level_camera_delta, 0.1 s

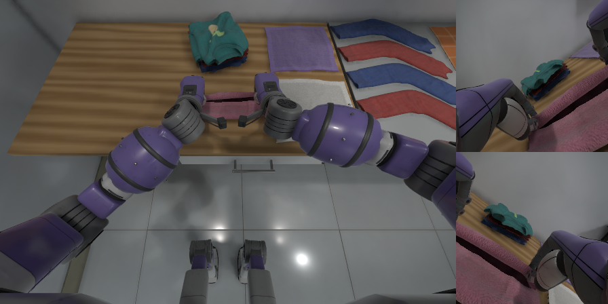R 93 463 405, -2 90 43, -4 -43 90, 0, tips 16 46 121, 16 61 126, 3 55 124, -13 51 122. L -85 464 396, -1 90 44, 3 44 -90, 0, tips 16 -45 121, 20 -61 126, 4 -58 125, -13 -53 121. Base. Head 0 66. Camera 1263, 0 91 41, 100 0 0

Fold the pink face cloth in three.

R500500499502500500500t503521489i503478491m501493496r500500500 L499500499502500500500t502479489i500521492m501507497r500500500
